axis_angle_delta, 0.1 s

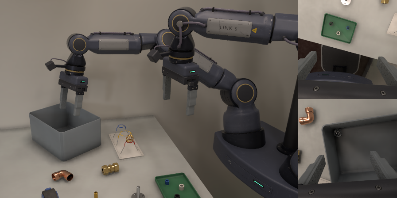R 668 -370 163, 21 11 -97, 27 -96 -5, 82. L 444 -45 273, 0 0 -100, 0 -100 0, 110. Camera 905 636 610, -44 -82 -37, -88 47 3

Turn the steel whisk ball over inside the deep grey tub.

right position: 2.3 -1.4 -1.2; rotation: 0.01 -0.57 0.82 3.6
left position: 0.0 0.0 0.0
